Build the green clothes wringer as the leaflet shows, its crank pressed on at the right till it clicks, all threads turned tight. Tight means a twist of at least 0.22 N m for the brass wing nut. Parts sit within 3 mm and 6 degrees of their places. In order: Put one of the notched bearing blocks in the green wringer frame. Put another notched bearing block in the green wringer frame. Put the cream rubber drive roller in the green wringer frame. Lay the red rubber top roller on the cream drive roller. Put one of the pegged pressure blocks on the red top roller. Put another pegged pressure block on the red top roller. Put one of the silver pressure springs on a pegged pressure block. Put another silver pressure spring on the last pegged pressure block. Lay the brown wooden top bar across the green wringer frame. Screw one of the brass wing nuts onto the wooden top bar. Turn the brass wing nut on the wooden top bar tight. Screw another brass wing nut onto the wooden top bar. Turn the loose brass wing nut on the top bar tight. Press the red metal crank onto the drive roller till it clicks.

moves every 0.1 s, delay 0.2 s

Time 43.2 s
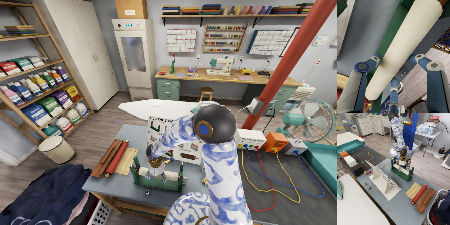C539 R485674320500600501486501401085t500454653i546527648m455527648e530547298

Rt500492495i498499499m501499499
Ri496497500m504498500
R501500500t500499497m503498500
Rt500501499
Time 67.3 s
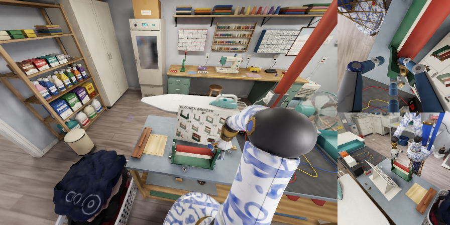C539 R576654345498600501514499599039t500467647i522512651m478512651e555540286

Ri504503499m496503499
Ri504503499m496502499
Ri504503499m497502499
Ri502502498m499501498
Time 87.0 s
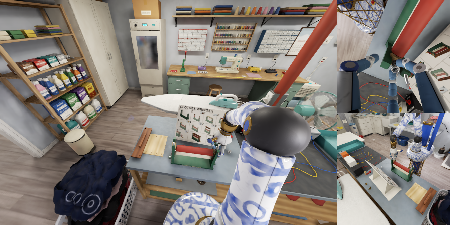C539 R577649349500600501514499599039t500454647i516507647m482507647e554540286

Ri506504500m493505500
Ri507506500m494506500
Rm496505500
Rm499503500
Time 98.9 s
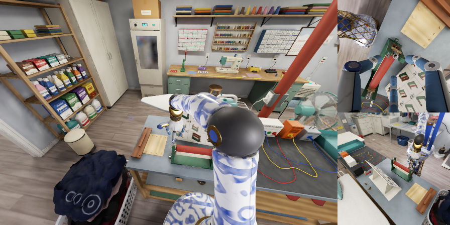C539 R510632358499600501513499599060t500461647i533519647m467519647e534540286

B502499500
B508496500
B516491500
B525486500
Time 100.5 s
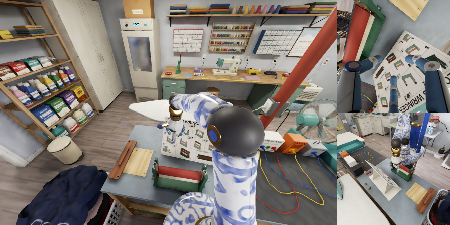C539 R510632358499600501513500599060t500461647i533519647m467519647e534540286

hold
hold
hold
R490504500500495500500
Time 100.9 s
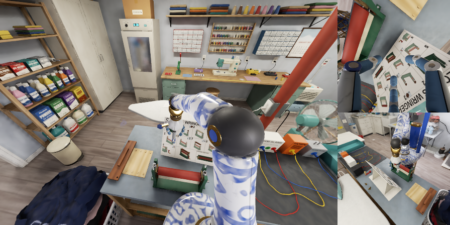C539 R510632358499600501513499599060t500461647i533519647m467519647e534540286

R479508499500490500500
R466514499500484500500
R458518500500480500500
R448522499500475500500
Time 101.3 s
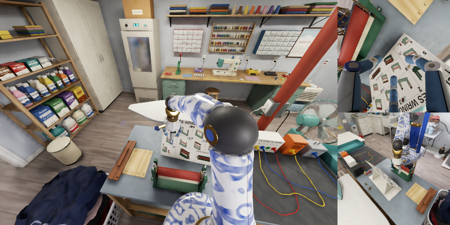C539 R502636358499600500500500600060t500461647i533519647m467519647e532542289

R442525499500472500500
R439526499500471500500
R439525499501471501500
R439526498501470501500
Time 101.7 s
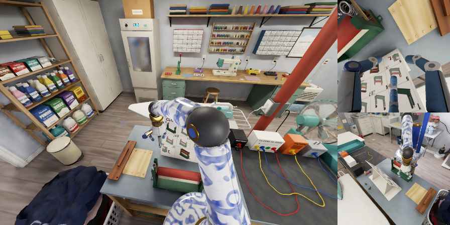C539 R476647358500600500458500591060t500461647i533519647m467519647e522549298

R439525498500471501500
R439526499500471501500
R439526500501471501500
R440525499501470501500
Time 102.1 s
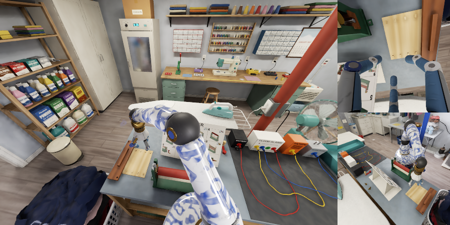C539 R451658357500600500424500565060t500461647i533519647m467519647e509562306

R440525499501471501500
R446523500500474501500
R454519500500478501500
R466514500501483501500
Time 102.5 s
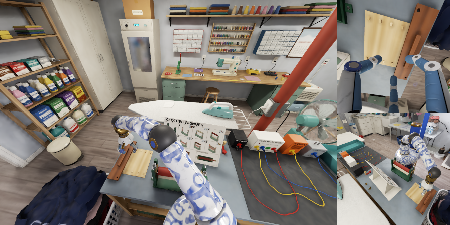C539 R430666356500600499406500535060t500461647i533519647m467519647e493582310

R476510500501489501500
R488505501501494501500
hold
R500499500
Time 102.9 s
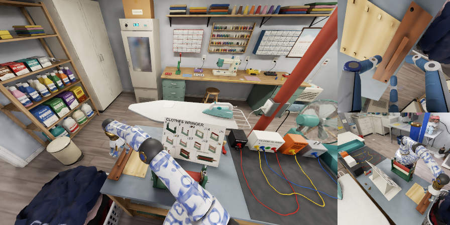C539 R419671356500600500401500517060t500461647i533519647m467519647e485597309

R500499500
hold
hold
R500510500
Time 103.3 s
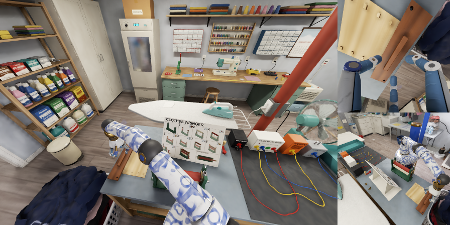C539 R419671356499600500401499517060t500461647i533519647m467519647e485597309

R499521500
R499530501
R499530501
R500526500
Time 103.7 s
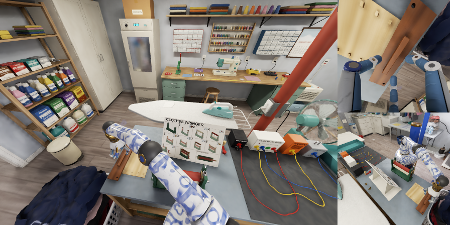C539 R419678356499600500401499517060t500461647i533519647m467519647e484601309

R500519500
R500510500
hold
R500500500
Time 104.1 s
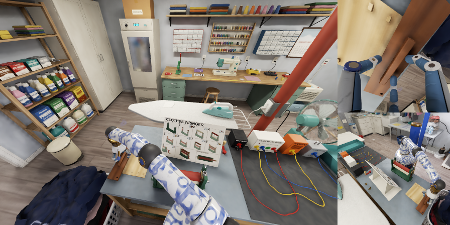C539 R418687356499600500401499517060t500461647i533519647m467519647e483606310

hold
Rt500511500i492496500m507496500
Rt500507503i493496501m506496501
Rt500507502i493496500m506496500
Rt500507502i493496500m506496500
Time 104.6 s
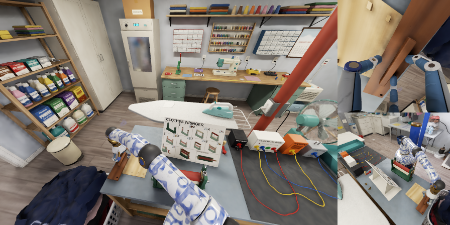C539 R418687356499600500401499517052t500467647i530517647m470517647e483606310

Rt500510500i492495499m507496499
Rt500511499i492495499m507496499
Rt500512498i492495498m506497499
Rt500513497i492495498m503498500
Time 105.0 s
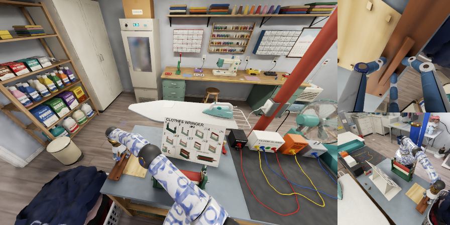C539 R418687356499600500401499517031t500479649i520512647m478513647e483606310

Rt500513496i495495498
Rt500515495i498494498m501497500
Ri501493498m502495499
Ri504492498m502493498
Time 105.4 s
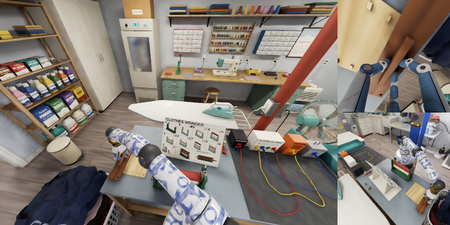C539 R418687356499600500401499517025t500484649i517513647m480514647e483606310

Ri505492498m502490497
R500498500i505493498m501489496
R500488500
R500477500
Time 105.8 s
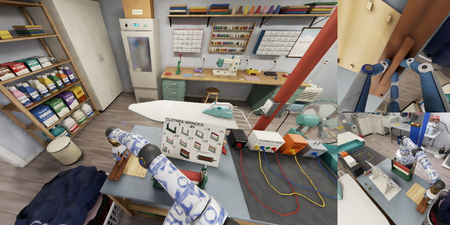C539 R418686356499600500401499517026t500484649i520513646m481513646e483606310

R501465499
R504456498
R510446496
R518442493500501499500
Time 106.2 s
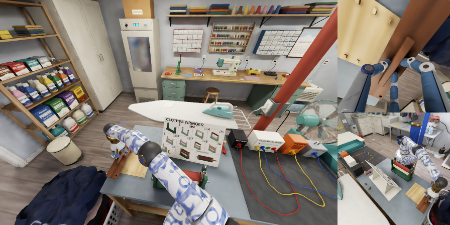C539 R419674356499600500401499517026t500484650i521513645m480513646e485598309

R528442488500505499500
R537446484499511500500
R546453481499522500500
R551461480499533499500
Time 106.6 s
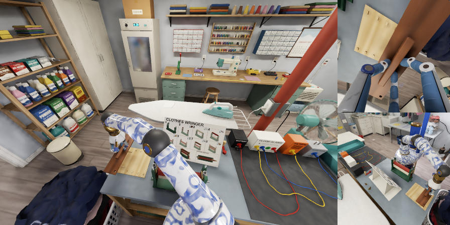C539 R429651352499600501403499524026t500484650i521513645m480513646e496573306

R555469478499541499500
R559473476499545499500
R561478475499546499500
R561482475499546499500
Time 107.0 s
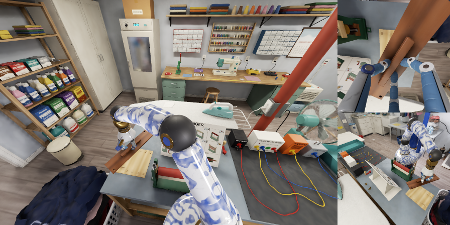C539 R454637342499600501435499576027t500484650i521513645m480513646e512551294

R561485475498546499500
R563487475498545498500
R563487475499539498500
R561487475499530498500
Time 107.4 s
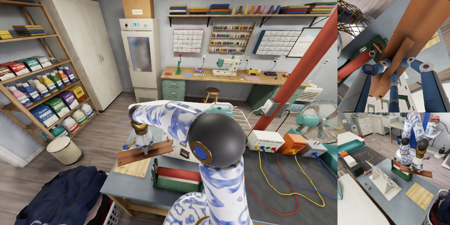C539 R480631332500600500492500600027t500484650i521513645m480513646e527538277

R561487475499518499500
R560489476499508499500
R553494479
R543501483
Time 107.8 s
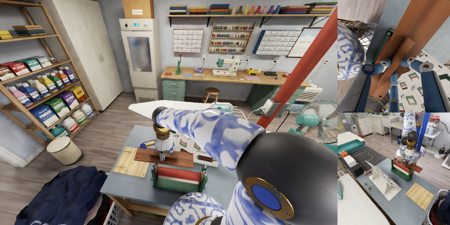C539 R502627323499600499514501599027t500484650i521513645m480512646e540533259

R529509489
R516514494
R506510498
R502504500
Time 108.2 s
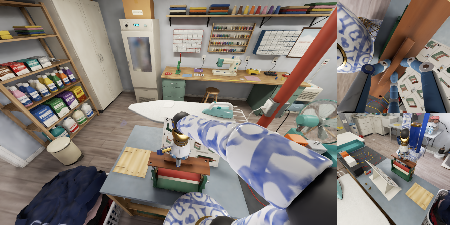C539 R515631318500600499515501599027t500484650i521513645m480512646e544532252

hold
hold
R501500500498499502500
R502501501496498504500
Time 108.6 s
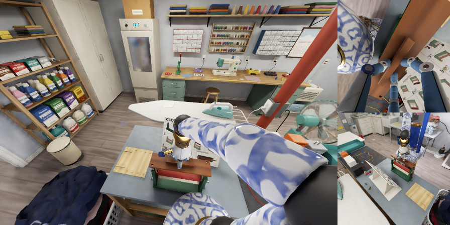C539 R515631318500600499515501599027t500484650i521513645m480512646e544532252

R502500501497499504500
hold
hold
hold
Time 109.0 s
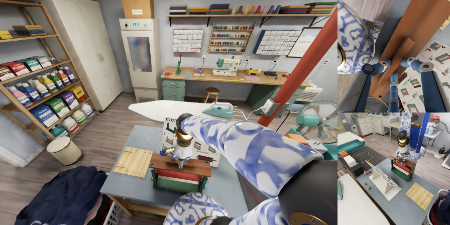C539 R516632318496600495513505599027t500484650i521513645m480512646e544532253

R500503501498500500500
R500506502496499500500
R500508502
R501508501
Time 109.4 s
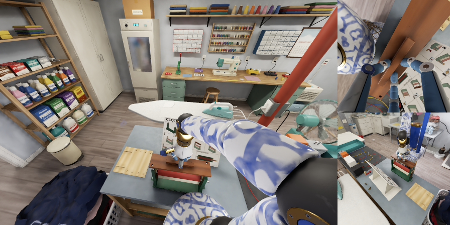C539 R516633318496600492513508599027t500484650i521513645m480512646e543532256

R501507499
R500506500
R500504500
hold
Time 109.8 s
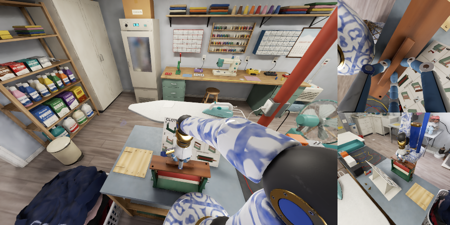C539 R516636318496600491512509599027t500484650i521513645m480512646e542532258

hold
hold
R500503500
R500508500
R500510500499500500500
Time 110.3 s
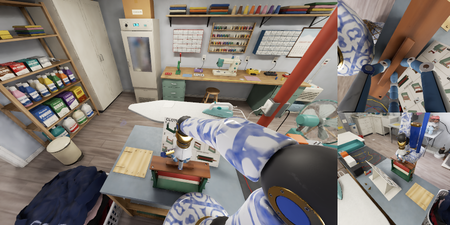C539 R516637318496600492512509599027t500484650i521513645m480512646e542532259

R500509500
R500505500
hold
hold
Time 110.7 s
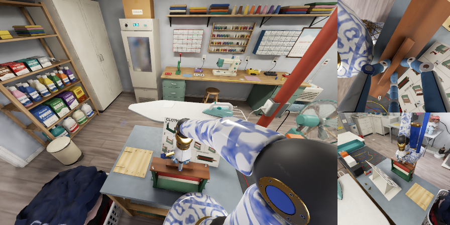C539 R516641318496599491512510599027t500484650i521513645m480512646e541533261

Rt500494498i506503499m495503499
Ri505503499
Rt500494498i505503498m495503498
R500500500t500493499i507504500m494503500
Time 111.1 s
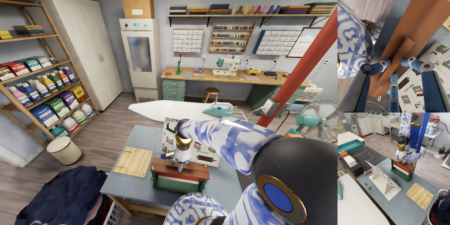C539 R516641318496600491512510599034t500480648i525514644m478514645e541533261

Rt500491499i509505501m491505501
Rt500490499i507504502m491505502
Rt500489500i504502502m494503502
Rt500490500
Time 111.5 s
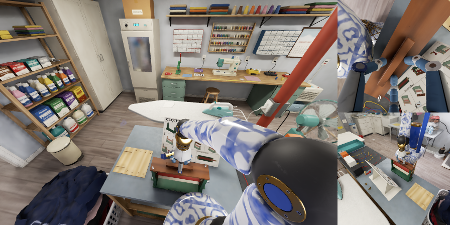C539 R516641318496600491512510599056t500468647i533520645m468519646e541533261

hold
Rt500497500
Rm499499500
Rm499500500
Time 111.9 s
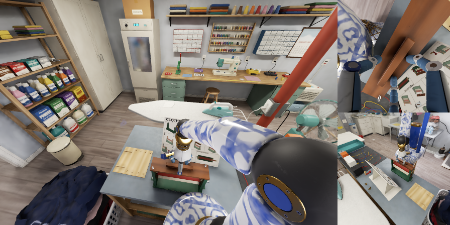C539 R516641318496600491512510599063t500460647i534520646m466520646e541533261

R501498500t500503500i498499500m502499500
R501489500t500509500i493496500m507496500
R501479501500501500500t500512500i490494500m510494500
R503475507501505500500t500511500i490494500m510494500
R507478515501509499500t500505500i496498500m504498500
R514483528501513498500t500503500i496498500m504498500
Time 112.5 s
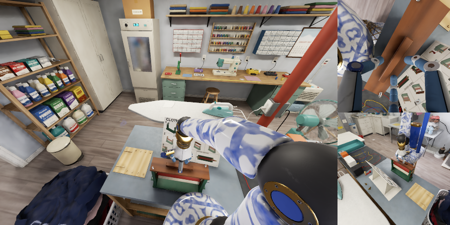C539 R516634319496600492515509598042t500472647i526515646m475515646e542532258

R519487539502517498500t500503499i497498499m503498499
R524487549502521498500t500506498i493496498m507496498
R527486555503523498500t500501500i501500500m500499500
R528486557503523498500t500498501i501500501m499501501
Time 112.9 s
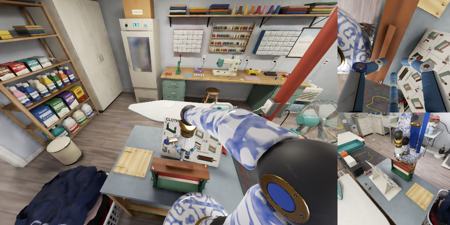C539 R522628332496600494534507594034t500476646i522513646m478513646e541533265

R529486557503524498500
R530486558504525498500
R528487557504524498500
R528489558504524499500
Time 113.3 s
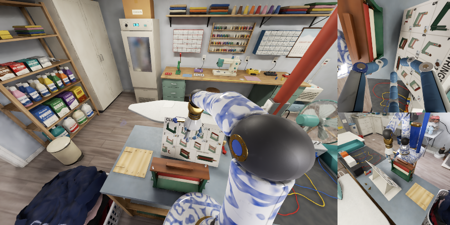C539 R534622355497600498564503577034t500475647i522512646m479513646e539537281

R529493559504524499500
R529501559505524499500
R529510558505524499500
R527522555505524500500
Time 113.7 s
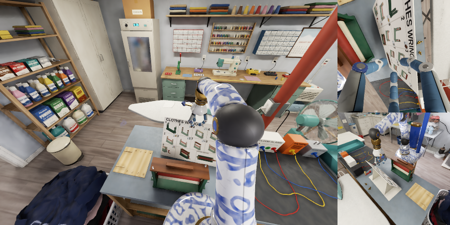C539 R547618382499600503588499547034t500475647i522512646m479513647e540547300

R525533550505524501500
R521543541504521501500
R517551534504517500500
R513558528503510500500
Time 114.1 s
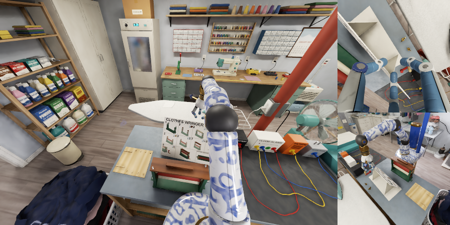C539 R556628401500600508598498519034t500475647i522512646m479513647e543564318

R510562522502505500500
R507564515502502500500
R504564510
R503560507
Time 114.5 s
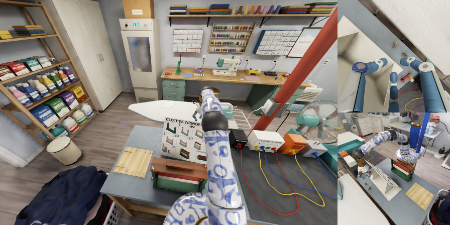C539 R561652412501600509600498506034t500475647i522512646m479513647e546579328

R502556504
R501543502
R499530500
R499515500
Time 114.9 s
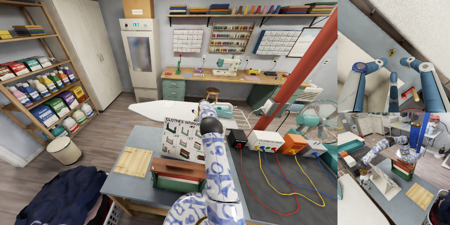C539 R563678415502599510600498505034t500475647i522512646m479513647e547591332

hold
hold
hold
hold
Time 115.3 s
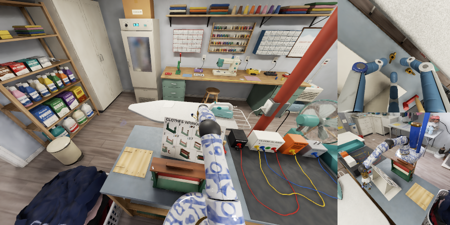C539 R563681415502599511600498506034t500475647i522512646m479513647e547592333

R499508501
R498516502500500501500
R498522502
R499522502
R500520500
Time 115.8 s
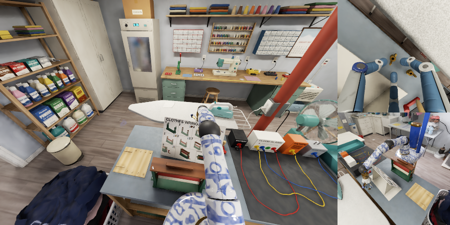C539 R562687415501599511600499506034t500475647i522512646m479513647e547597334

R500516500
R501508500
hold
hold
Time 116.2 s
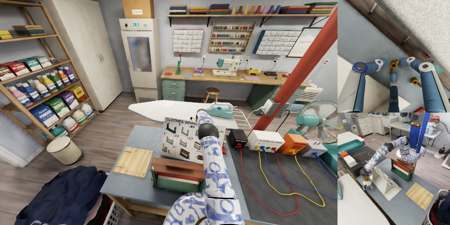C539 R562693416501599511600499506034t500475647i522512646m479513647e548601335

hold
Rt500505500i496498500m504497500
hold
Rt500505500i496498500m504497500
Rt500505500i496498500m504497500
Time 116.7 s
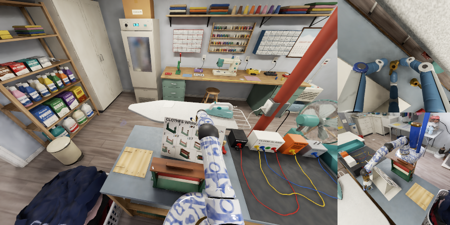C539 R562694416501599511600499506028t500479647i519511646m481511647e548601335

Rt500505500i496498500m504498500
Rt500505500i496498500m505498500
Rt500501500i496498500m505497500
Ri496497500m500499500
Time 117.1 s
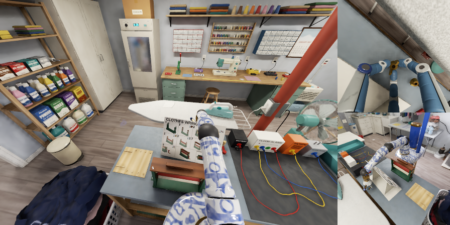C539 R562694416501599511600499506018t500484647i515509647m485509647e548601335

Ri495497499m499500499
Ri495496499
Rt500505498i497497498m506496498
Rt500509496i494496496m511493495
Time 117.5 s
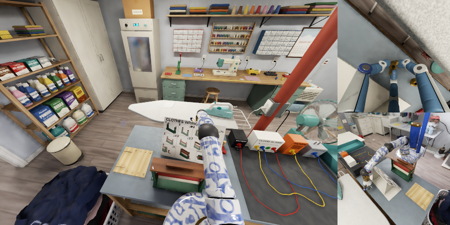C539 R562694416501599511600499506017t500483647i512508647m485509647e548601335

Rt500507497i496498497m510494496
Rt500508497i494497497m510493496
hold
Rm509493495
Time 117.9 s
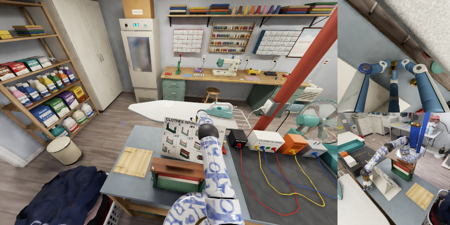C539 R562694416501599511600499506014t500484647i512507646m487508647e548601335

Ri493497497m509492495
R500494500t500508496m509492494
R500483500500499500500
R499471500500492499500i492497496m510491494
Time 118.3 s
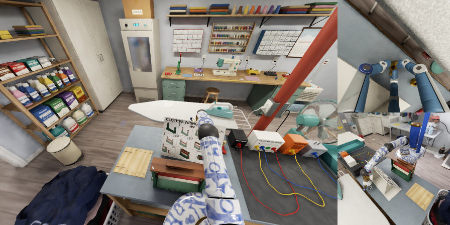C539 R562693416501599511600499506013t500484647i512507646m487508647e548600335

R499463500499480498500
R498455498499467496500
R498445497498457495500t500509496i492497496
R496437494498451494500t500510496i491496496m512490493
